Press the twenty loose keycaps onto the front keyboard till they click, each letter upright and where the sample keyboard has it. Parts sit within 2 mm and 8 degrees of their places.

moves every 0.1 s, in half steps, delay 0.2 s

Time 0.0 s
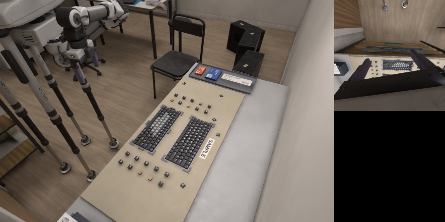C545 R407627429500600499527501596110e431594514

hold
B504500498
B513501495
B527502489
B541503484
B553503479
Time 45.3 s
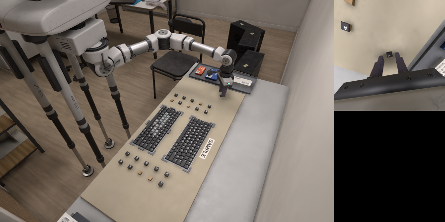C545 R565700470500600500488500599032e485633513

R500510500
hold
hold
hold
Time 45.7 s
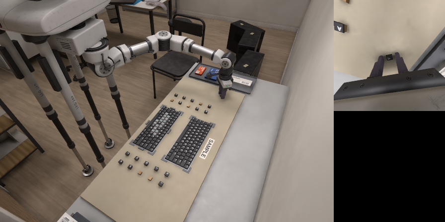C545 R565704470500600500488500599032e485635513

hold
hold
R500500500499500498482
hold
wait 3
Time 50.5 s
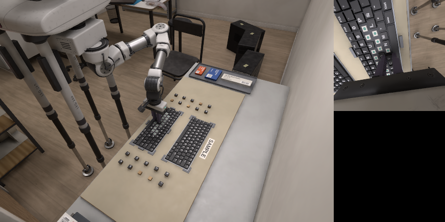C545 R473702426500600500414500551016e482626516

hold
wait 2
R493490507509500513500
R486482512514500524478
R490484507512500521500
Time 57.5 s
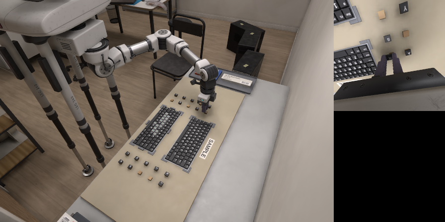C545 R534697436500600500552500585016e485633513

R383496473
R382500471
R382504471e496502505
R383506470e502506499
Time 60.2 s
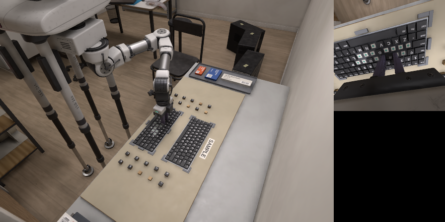C545 R483702424501600500552500586021e483633515

R489482509512500521500
hold
R497498502501500502500
hold
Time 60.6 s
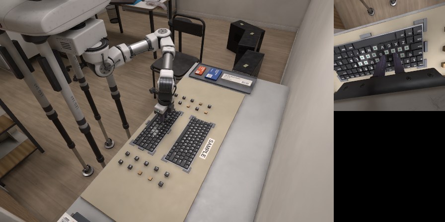C545 R482699426489599507552500586019e484632513

hold
R500502500501504502500
R501508502504518507500
R503512501508530512500
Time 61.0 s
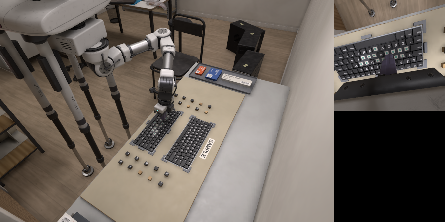C545 R481699426488599507552500586000e484632513

R503514501506524508500
R500512500502508503500
R500508500500484500500
R499508498500470500500
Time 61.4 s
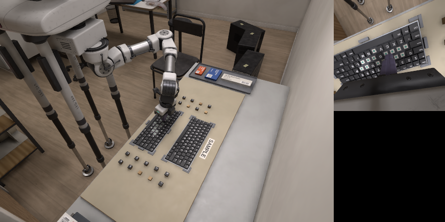C545 R481701426484598513564500577000e487633510

R499514498500474500500
R500520500
R500524500
R500526500
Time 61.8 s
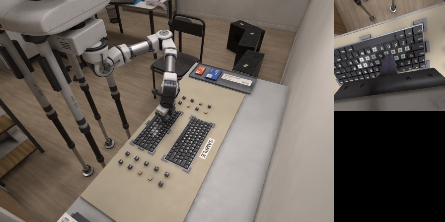C545 R481701426483598511553500585000e486633511

hold
hold
R500504500
R504484502501498502532
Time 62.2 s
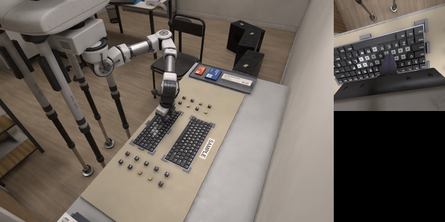C545 R481702426483598510552500585000e486634511

R527468511498498497500
R555458521496496491500
R582468529493496486500
R601482536491494482500
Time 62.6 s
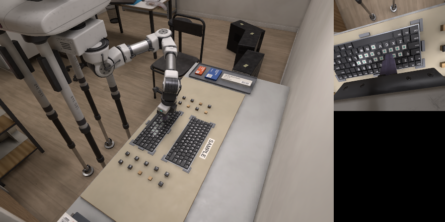C545 R483699427483598510552500586000e485632512

R609492540489494481500
R609496540491494482500
R609500537494494487500e488512518
R612502538497494492500e499516503
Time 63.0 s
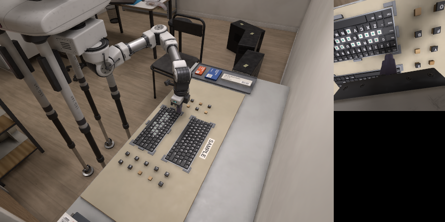C545 R505694434495600502548500588004e480629519

R612502538499494496500e507512493
R609500537e512502485
R600500534499496498500
R585502530499496498500
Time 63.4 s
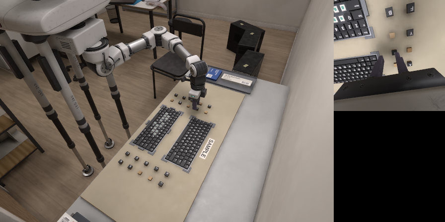C545 R527694442500600500544500590032e479632520

R562502521
R538502513502498499500
R518502505
hold
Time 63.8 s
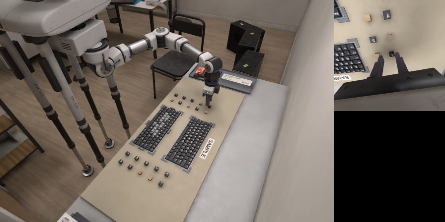C545 R543694447500600499543501590032e482632517

hold
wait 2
R500516500
R500530500
R500536500
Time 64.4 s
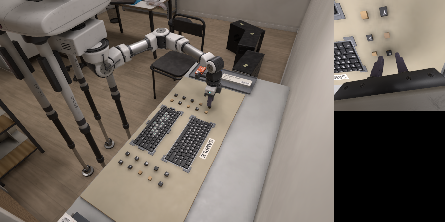C545 R544695448500600500542500591032e483632516

R500526500
R498516501500502500500
hold
R500502500
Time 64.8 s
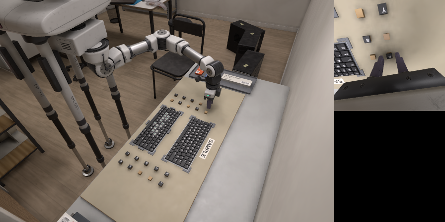C545 R544701448500600500542500591032e483635515

hold
R500500500500500500483
R500500500
hold
hold
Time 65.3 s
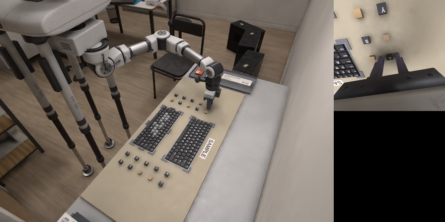C545 R544701448500600500543500590032e483636516

hold
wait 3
R500488500
R497476499
R479470497
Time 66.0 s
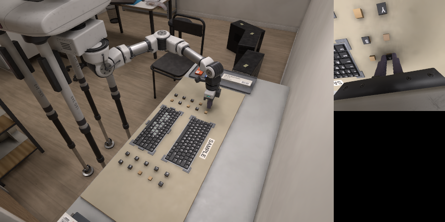C545 R544701448500600500543500590016e483636516

R454474492500502500500
R426480487500504500500
R405486484500504500500
R393494480498506501500
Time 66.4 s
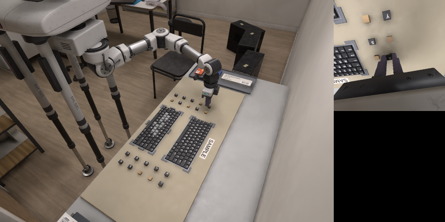C545 R540696447500600500543500590016e481633518

R390500480
R391502482501506502500e478500524
R391502482501506502500e482502519
R393504480501506502500e485502517
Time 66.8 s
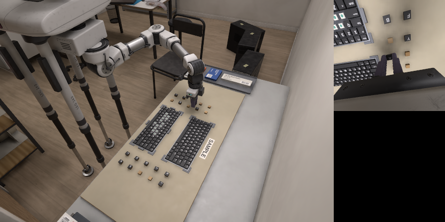C545 R520695444501600499546500589016e476631524

R394506482498504501500
R401514482498504501500
R418520485499504503500
R446522488501504502500
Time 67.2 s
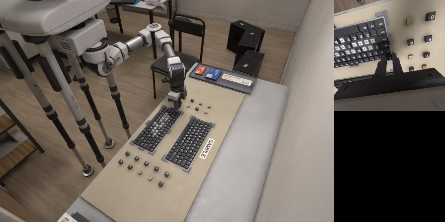C545 R498695440501600500550500587016e472631528

R472518495
R492510498
R498504501
hold
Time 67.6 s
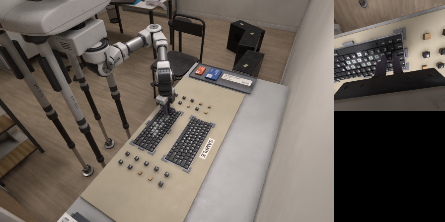C545 R486699438501600500552500586016e472632528

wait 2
R500504500
R500510500
R500510500
R501508502
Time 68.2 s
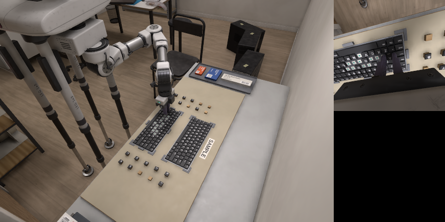C545 R486700438500600500552500586016e472632528

hold
R500502500500500500505
hold
hold
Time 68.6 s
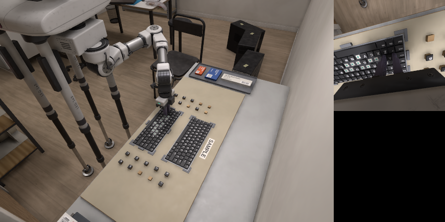C545 R486702438500600500552500586016e472633528

hold
hold
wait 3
R493492504507500514500
R487482509514500524478
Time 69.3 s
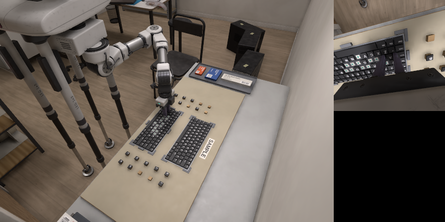C545 R486702438500600500552500586021e472633528

R489484505512500521500
hold
hold
R500500500
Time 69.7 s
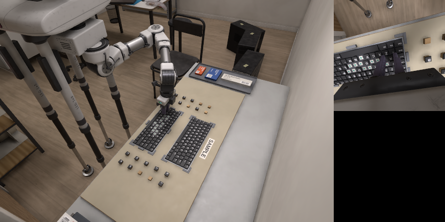C545 R484699439489599507552500586021e475631525

hold
hold
R500506500504500507500
R500514500508500512500
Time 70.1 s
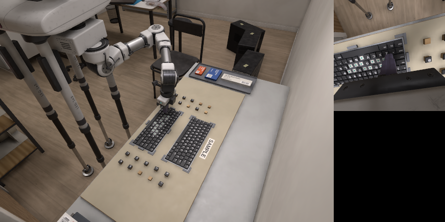C545 R484699439488599507552500586000e475631525

R500524500507500510500
R500528500
R500524500
R500526500
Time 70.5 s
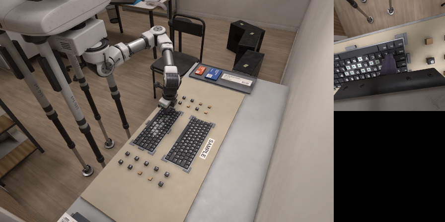C545 R484702439483598511552500586000e478632523

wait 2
R498504501
R503484501498500501532
R519468504498500497500
R539458508494498492500
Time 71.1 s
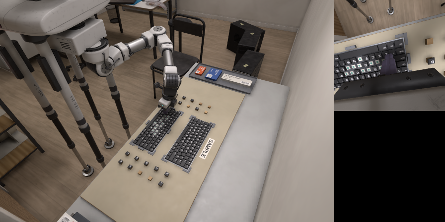C545 R484702439483598511552500586000e478632522

R566468509492498484500
R586482510488498479500
R597492512488498479500
R597496512491498482500
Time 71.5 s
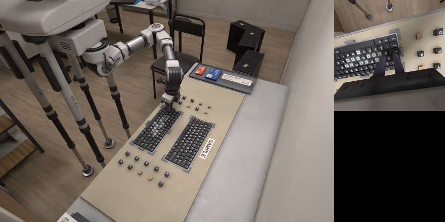C545 R491695440488599507551500586029e476629525

R600500512495498489500
R596502510e516512484
R584502511499500498500
R568502508
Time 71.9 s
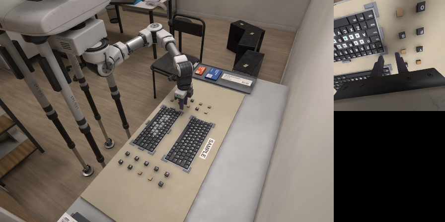C545 R511694442499600500550500587032e474630526

R548502506
R528502503
R513502501
hold
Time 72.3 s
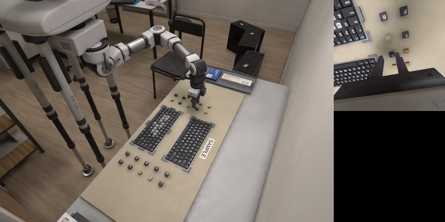C545 R525694444500600500550500587032e478632522

hold
hold
hold
R500514500
R500528500
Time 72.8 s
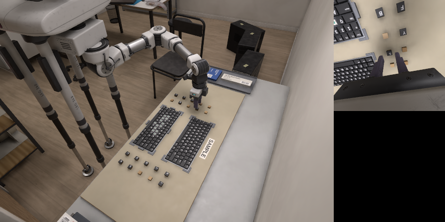C545 R527695444500600500550500587032e478632522

R500534500
R500528500
R500518500
hold
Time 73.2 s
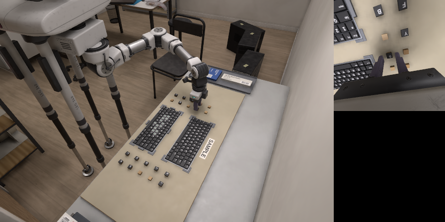C545 R527700444500600500550500587032e478634522

hold
R500500500500500500483
hold
hold
hold
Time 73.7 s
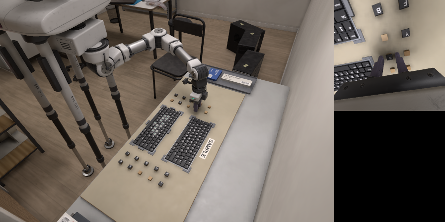C545 R527701444500600500550500587032e478635522

hold
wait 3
R500486500
R497474499
R481470496
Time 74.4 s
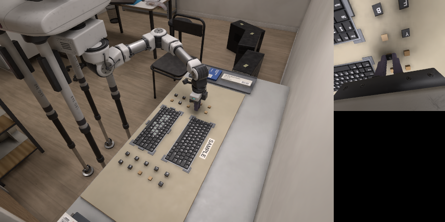C545 R527701444500600500550500587016e478635522

R458474492
R432480485500502500500
R413488479
R402496477
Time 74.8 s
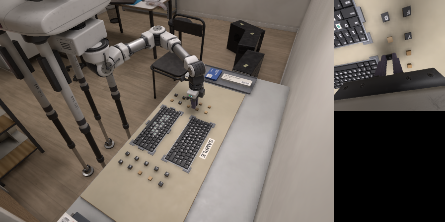C545 R522696443500600500550500587016e477632523

R401500475
R401502475
R402506477501502502500e499506503
R412514480
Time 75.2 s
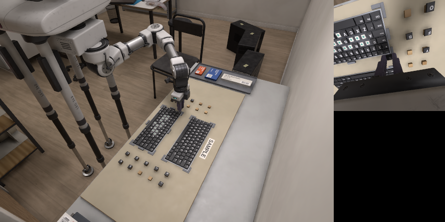C545 R502695438500600500551500586016e475630526

R424520481
R451522487
R474518493
R492510498
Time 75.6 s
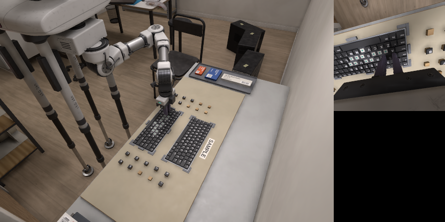C545 R485698435500600500551500586016e475631525

hold
hold
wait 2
R502506499
R503510501
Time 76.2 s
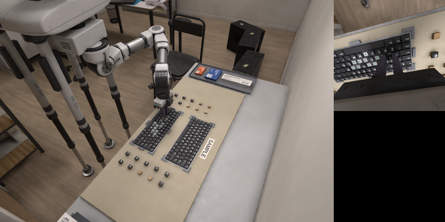C545 R483699434500600500551500586016e475633525

R503512501
R500508500499502498500
hold
R500502500500500500505
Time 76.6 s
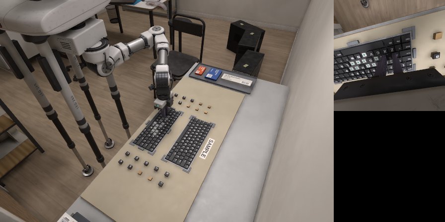C545 R484701434500600500551500586016e476633525

hold
hold
hold
hold
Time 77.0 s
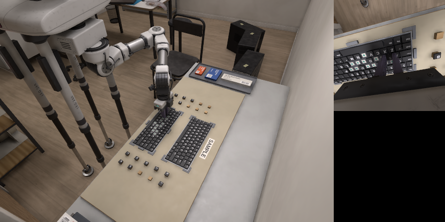C545 R484702434500600500552500586017e475634525

hold
R492490506507500514500
R485482510514500524478
R487484506512500521500
hold
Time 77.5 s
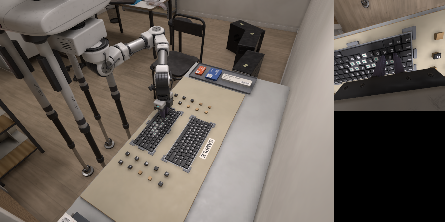C545 R484702434500600500552500586021e476633524

R498498501
hold
hold
R500502500
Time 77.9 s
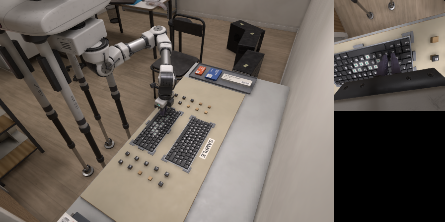C545 R481699435488599507552500586003e478632522

R500508500504500507500
R500514500508500512500
R502522499507500510500
R502526499
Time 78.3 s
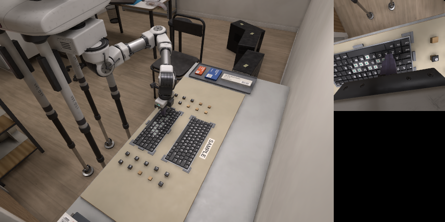C545 R481699436487599508552500586000e478632521

R500524500
R500526500
hold
hold
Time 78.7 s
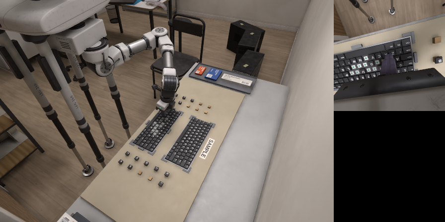C545 R481702435483598511552500586000e480633519

R500504500
R504484502500500500532
R518468512498500497500
R537458526493500490500
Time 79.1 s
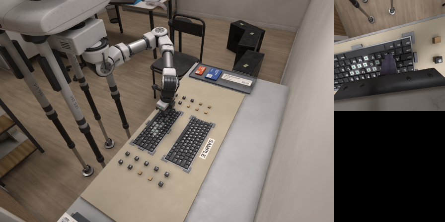C545 R482701435482598511552500586000e480633519

R561468541489498483500
R581482552488496479500
R590492558489496481500
R592496558491498482500
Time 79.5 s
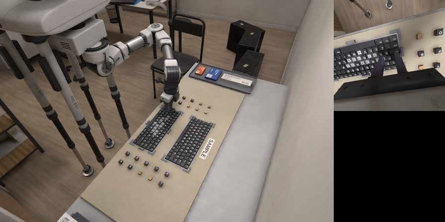C545 R489695440489599506551500586029e475630525

R593500560495498489500
R591502557e488510511
R580502550500496500500e496514505
R564502541e502508499
